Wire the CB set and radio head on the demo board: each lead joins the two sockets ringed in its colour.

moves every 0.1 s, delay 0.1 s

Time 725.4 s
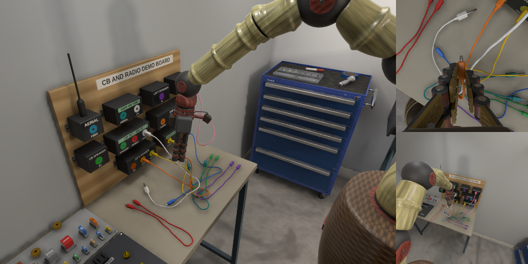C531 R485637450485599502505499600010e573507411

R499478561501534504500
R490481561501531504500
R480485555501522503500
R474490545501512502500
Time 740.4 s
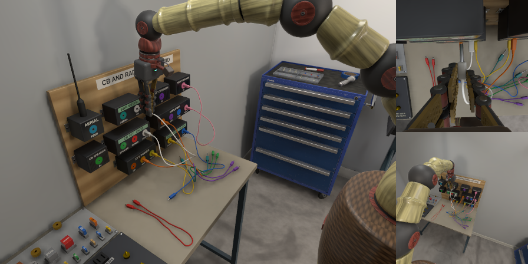C531 R457598456488599508555500584012e562514409

R494500506
R493499506
R493499506
R493498506
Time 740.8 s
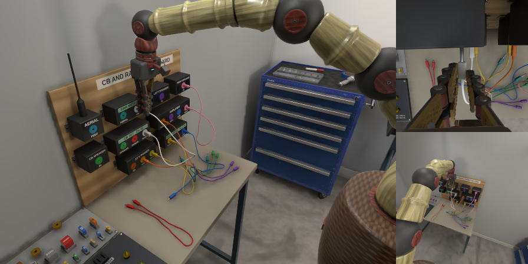C531 R454598458489599508554500584012e559519411

R491498507501500502500
R489498508
R489498508502500504500
R486498510
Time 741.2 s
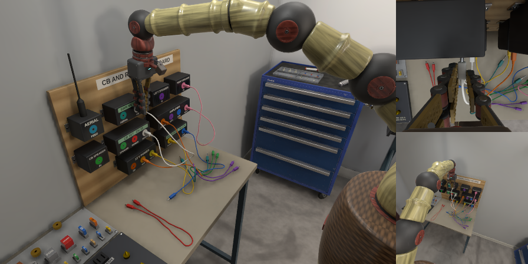C531 R452598460489599507555500584012e556524413

R484498512
R484498512
R486498510503500505500
R484498511
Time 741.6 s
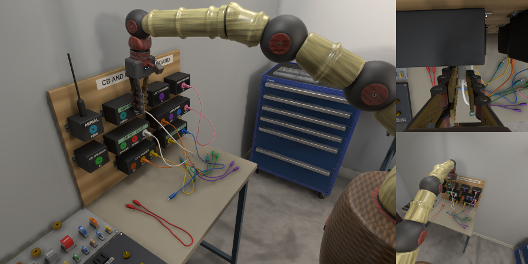C531 R450598461490599507554500584012e551533415

hold
hold
hold
hold
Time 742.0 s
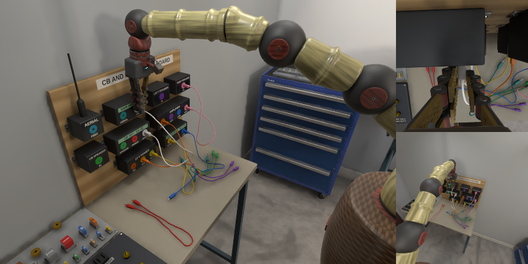C531 R450598461490599507555499584012e551534415

R488498508503500505500
R493498505502500504500
R497498502501500503500
R501499500500500502500
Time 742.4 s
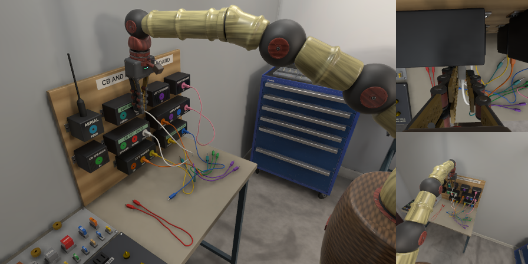C531 R450598461490599507554499584012e552531415

R501499500
hold
R501499500
hold
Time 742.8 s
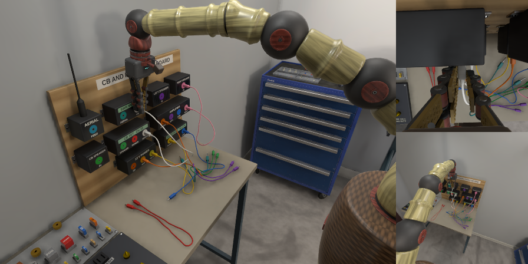C531 R450598461490599507554500584012e554528414

R501499500501500502510
hold
hold
R501498499500500501500
